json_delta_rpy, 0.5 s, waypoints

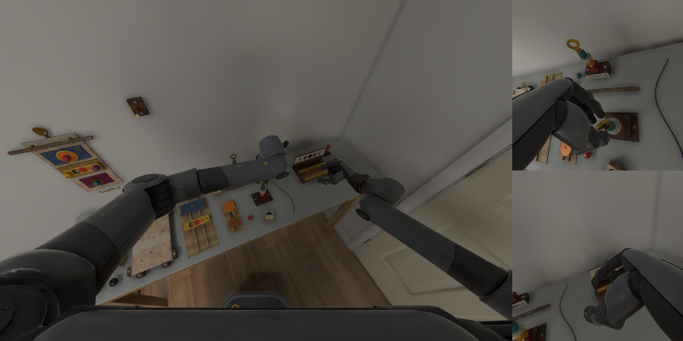R 549 -261 199, 26 68 -68, 95 -29 7, 21, tips 16 20 123, 26 72 125, 6 44 75, -13 40 66. L 566 -26 142, -16 -26 -95, -52 -79 31, 21, tips 17 -28 123, 25 -65 125, 6 -65 124, -13 -40 66. Base. Head 0 50. Camera 127 0 729, 64 0 -77, 0 -100 0

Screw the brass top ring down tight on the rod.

{"right": {"position": {"x": -0.1, "y": 0.3, "z": 0.5}, "rotation": {"roll": 0.0, "pitch": 0.0, "yaw": 0.5}, "thumb": {"thumb_x": 0.1, "thumb_y": -0.1, "thumb_z": 0.0}, "index": {"index_x": 0.2, "index_y": 0.0, "index_z": 0.0}, "middle": {"middle_x": 0.0, "middle_y": -0.1, "middle_z": -0.5}, "ring": {"ring_x": -0.1, "ring_y": 0.0, "ring_z": 0.1}}, "left": {"position": {"x": 0.4, "y": 0.6, "z": -0.1}, "rotation": {"roll": 0.0, "pitch": 0.0, "yaw": -3.9}, "grip": 0.06, "thumb": {"thumb_x": 0.1, "thumb_y": -7.7, "thumb_z": 0.0}, "index": {"index_x": -1.5, "index_y": 11.0, "index_z": -0.9}, "middle": {"middle_x": 0.0, "middle_y": 7.2, "middle_z": 0.0}, "ring": {"ring_x": -0.2, "ring_y": 0.5, "ring_z": -0.6}}, "base": {"forward": 0.0, "left": 0.0, "turn_left": 0.1}, "head": {"pan": 0.1, "tilt": -0.2}}
